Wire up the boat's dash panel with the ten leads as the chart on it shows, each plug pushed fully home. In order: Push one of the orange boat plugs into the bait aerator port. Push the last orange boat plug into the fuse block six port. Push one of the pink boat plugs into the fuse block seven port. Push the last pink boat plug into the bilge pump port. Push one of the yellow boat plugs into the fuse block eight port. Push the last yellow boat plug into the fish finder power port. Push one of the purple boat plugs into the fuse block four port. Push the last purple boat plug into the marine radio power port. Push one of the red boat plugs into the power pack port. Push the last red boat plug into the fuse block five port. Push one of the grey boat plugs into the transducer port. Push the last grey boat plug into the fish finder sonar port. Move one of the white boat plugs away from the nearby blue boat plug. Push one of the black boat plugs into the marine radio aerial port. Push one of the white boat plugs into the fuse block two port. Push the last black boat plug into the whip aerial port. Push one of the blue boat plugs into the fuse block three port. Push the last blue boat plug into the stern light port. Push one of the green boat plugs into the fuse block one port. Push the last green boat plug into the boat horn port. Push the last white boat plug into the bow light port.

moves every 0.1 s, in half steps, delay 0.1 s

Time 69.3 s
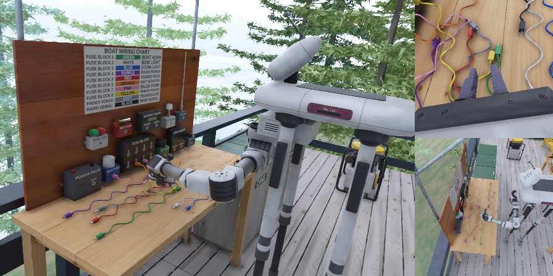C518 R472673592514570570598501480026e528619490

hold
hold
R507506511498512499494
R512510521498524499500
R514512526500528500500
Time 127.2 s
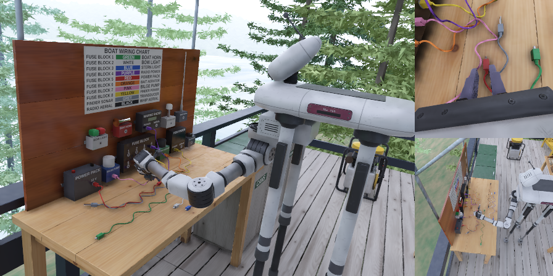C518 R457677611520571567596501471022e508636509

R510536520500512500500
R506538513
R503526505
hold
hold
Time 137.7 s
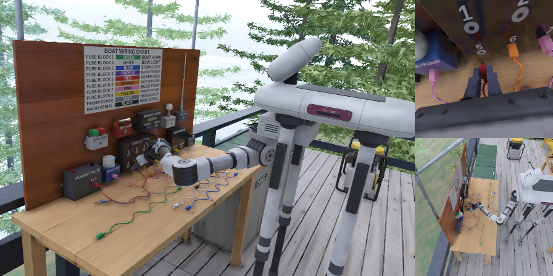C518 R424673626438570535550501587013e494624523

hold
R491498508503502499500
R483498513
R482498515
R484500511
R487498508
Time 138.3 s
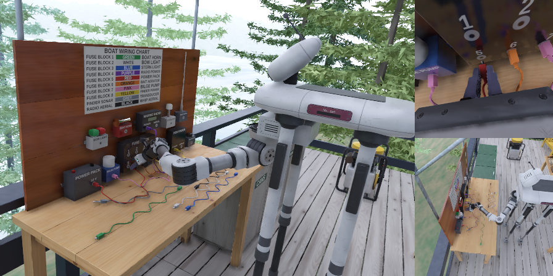C518 R421672628439571536551500586013e493624525

R490500505
R492500506
R491500508
R491500508
hold
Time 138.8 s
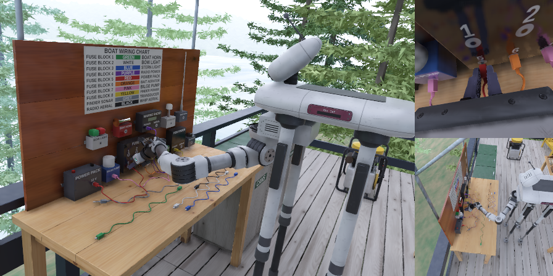C518 R419672629439571535550500586013e492624527

hold
R487500508
R481502513
R476502515
R475504517
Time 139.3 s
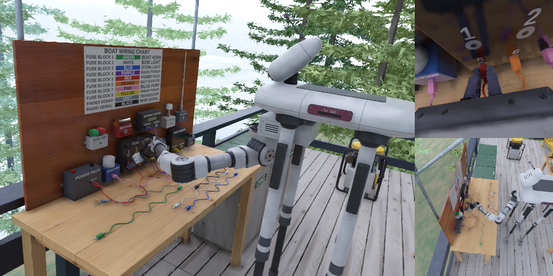C518 R419672630440571535550500586013e492624528

hold
hold
R484502509
R490500505
R497500503
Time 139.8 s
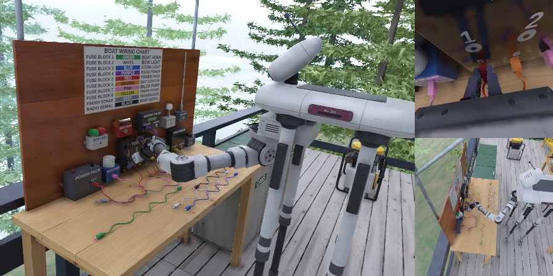C518 R418673630440572535550500586013e491624528

R502498501
R504498499
hold
hold
R503498499500500500513
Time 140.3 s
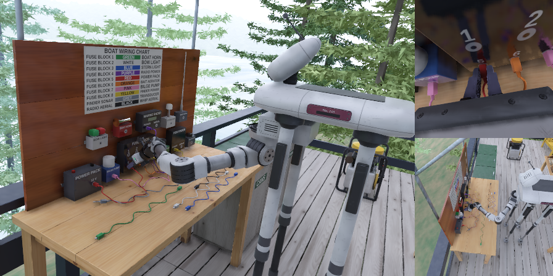C518 R418673630439571536550500586013e492625527

hold
hold
R504498499
hold
hold
R501498498
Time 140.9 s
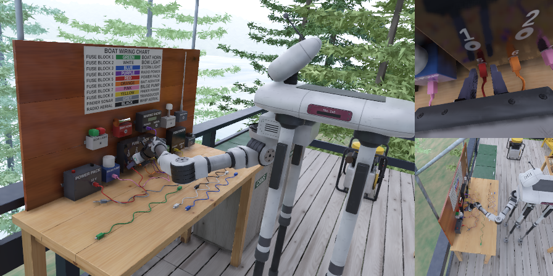C518 R419672630439571536550500586026e492625527

R513486492
R529474482
R551464469
R568464460e532478443
R582472452e541480434
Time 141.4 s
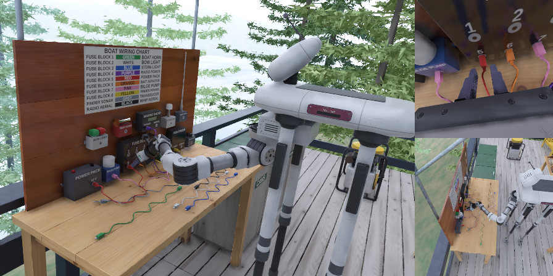C518 R426667625438570536550500586026e494623522

R587480447e548488432
R587488447e551496435
R580494451e548494446
R563498462498500499500
R544500475
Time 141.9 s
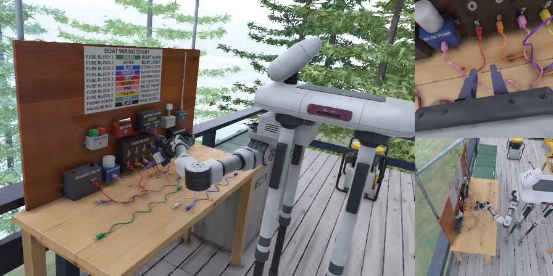C518 R448662613438570536550500587026e506620506

R523500487
hold
hold
hold
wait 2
B498497500
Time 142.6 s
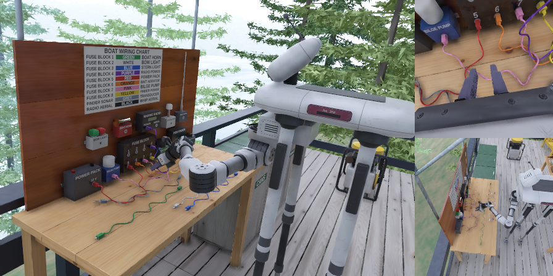C518 R452662610438570535550500586026e510619502

B496491500
B494485500
B493479500
B491473500
B489468500
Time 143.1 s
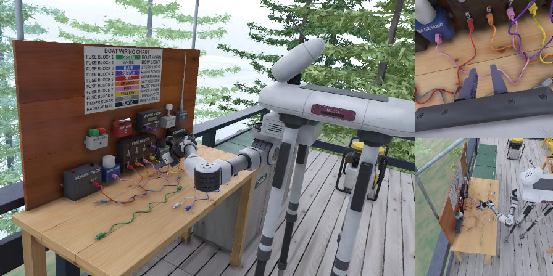C518 R459662616439571535550500586026e517619508

B487464500
B486462500
B485459500
B485457500
B485456500
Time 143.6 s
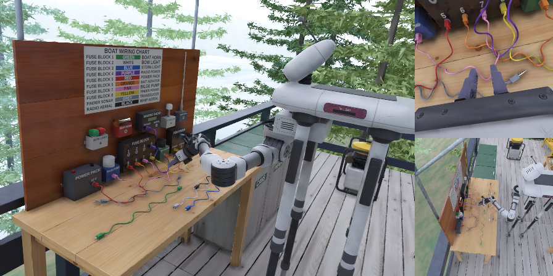C518 R473662629439571535550500586026e530619519

B485457501
B485459501
B486461500
B487464500
B488468500
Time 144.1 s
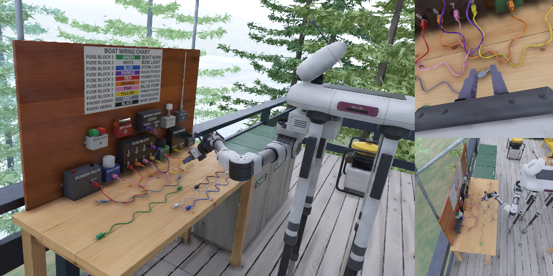C518 R490662644438570535550500587026e547619534

B490472500
B492477500
B494483500
B496490500
hold
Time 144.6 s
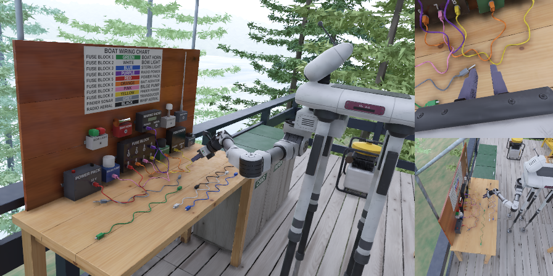C518 R500662652438570535550501587026e558619544

hold
hold
hold
hold
R499506483500512500500
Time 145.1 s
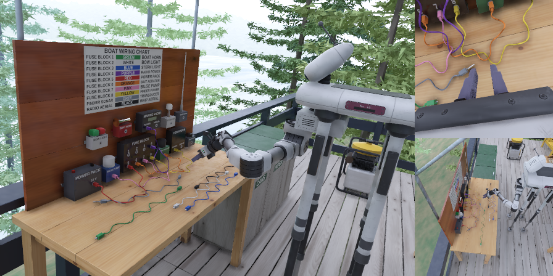C518 R500662652438570535550500587026e559619544

R499512466500524500500
R496514454500532500500
R495514458500534500500
R491514459500536500500e543454468
R487514462500536500500
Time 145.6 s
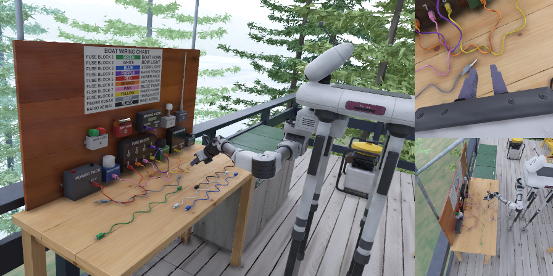C518 R500666643450571550571501570026e571613535

R481514464500534500500
R472514470500534500500
R467512474500536500500
R465512478500536500500e490538505
R463510483502536501500e481556513
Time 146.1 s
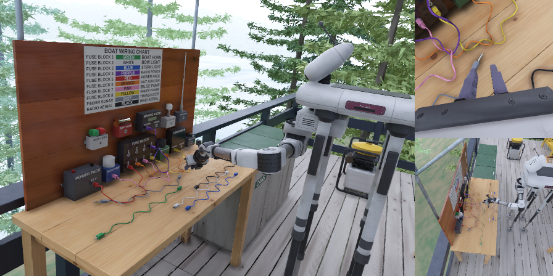C518 R493669635466571561588501548026e573608533

R462510487502538501500
R463510492500538500500
R461510491500536500500
R463508492499532502500
R467508491499528502500
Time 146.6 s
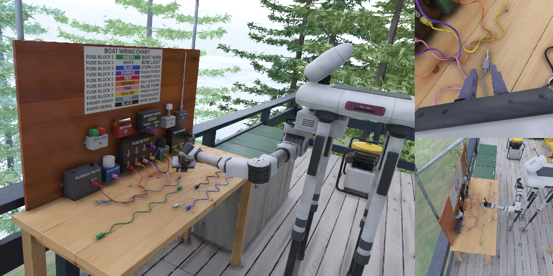C518 R482672631489571570599501515026e564624541

R479506495500516500500
hold
hold
hold
hold
hold
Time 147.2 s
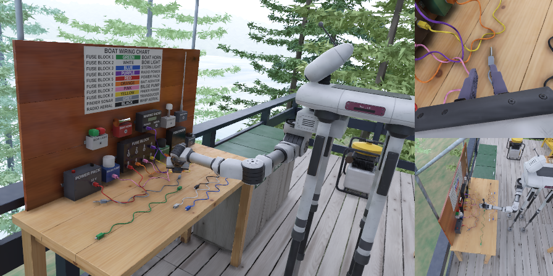C518 R480673631494571570600501508026e561625544

hold
R498500499
hold
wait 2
R508512520500512500496
R514524539500522500500
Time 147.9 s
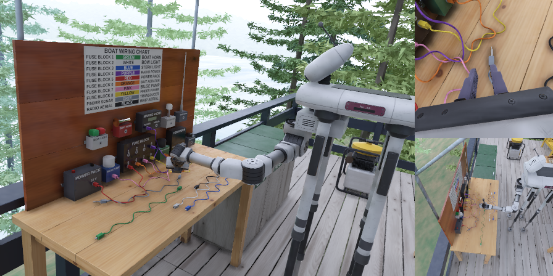C518 R479673631494571570600501508026e561625544

R516536546500526500500
R514540539499524502500
R510544527499516502500
R506544515
R500528506
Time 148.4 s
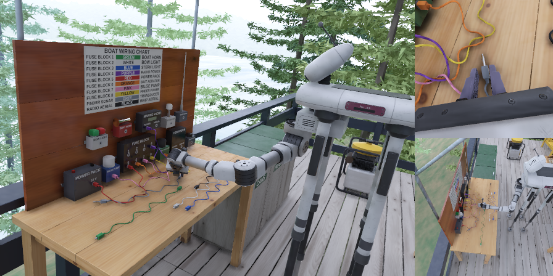C518 R483683640507571570599501489022e555631551

R499510502
hold
hold
hold
R503502499500500500478
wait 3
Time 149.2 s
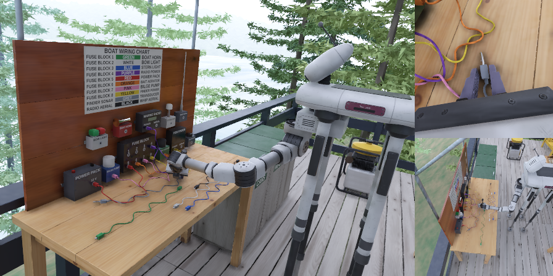C518 R483685641507571570599502489022e555633552

hold
hold
R499498502
R506486502
R515470505
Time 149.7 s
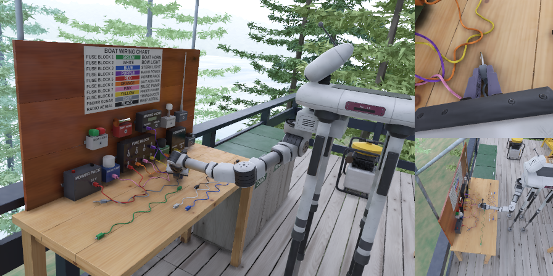C518 R483685641507571570599501489013e555633552

R527456513498500499500
R538454524
R547462535
R554474541
R555486548501500498500
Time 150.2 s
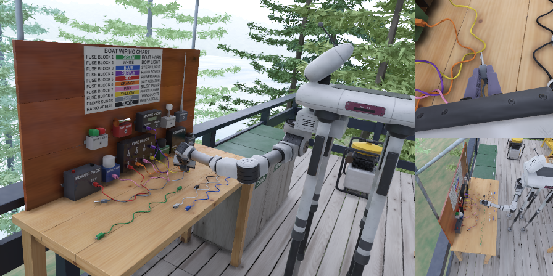C518 R494674648507572569599501489013e557626547

R555492550
R551496555
R548498556
R547498560
R545498560
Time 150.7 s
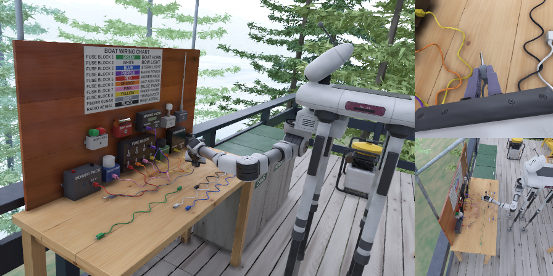C518 R506673660507571570599501489013e556624548

R543500561e478478520
R542500563e474478527
R540502564e473484529
R540502562
R538500557
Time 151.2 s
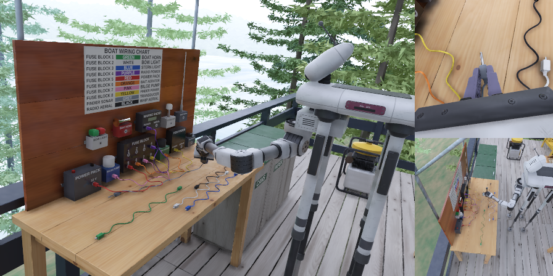C518 R517673677508571570599500489013e550620554

R532500549
R519500530
R507500511
hold
R500500500
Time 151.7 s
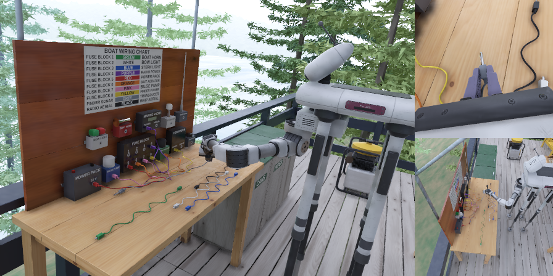C518 R522673685507571570599501489013e546617560

R501500503
R506496513498498499500
R513492523
R518490529500500500500
R516492527
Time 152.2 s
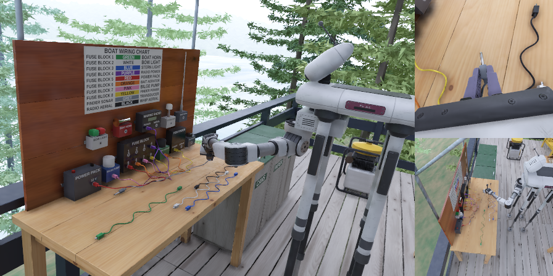C518 R524672689507572569599500489013e543615563

R511494518
hold
hold
hold
hold
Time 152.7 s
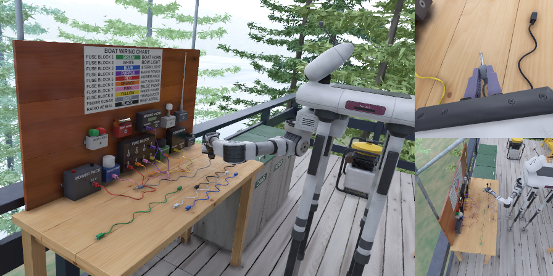C518 R526671692507571570599500489013e542614564

hold
R517494506500498500500
R533488513500496500500
R550482521500496500500
R557480526500496500500
R562480529500496500500
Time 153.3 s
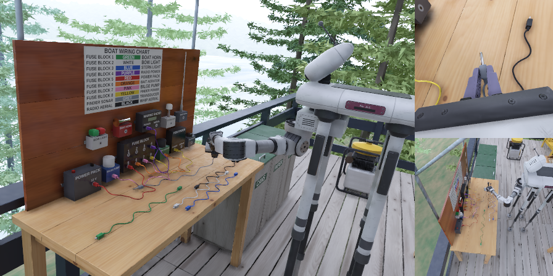C518 R532669694506571570600500491013e542610566

R561480533500496500500e486474529
R557482536500496500500e484484535
R556484540500496500500e481494542
R555484544500496500500e480502548
R552484547500496500500
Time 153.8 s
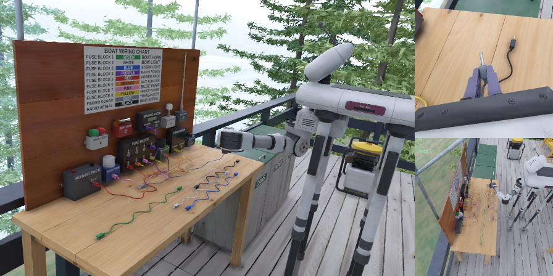C518 R547664703503571570600501495013e538603574

R549488548500496500500
R549490550502496501500
R545492549502496501500
R538492543502496501500
R523494527
